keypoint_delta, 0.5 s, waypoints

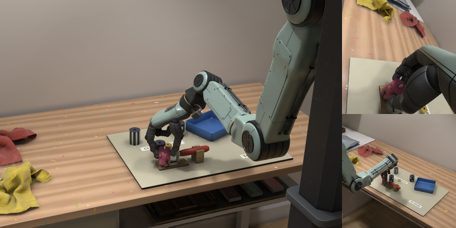R -1 864 1579, -1 100 0, -97 -1 24, 31, tips 19 28 149, 31 78 150, 8 78 150, -13 48 79. Base. Camera 933, 1 42 91, 100 -2 0

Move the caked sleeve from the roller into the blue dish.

R500488500483499503515499495t501511498i499495499m500497499r500500493
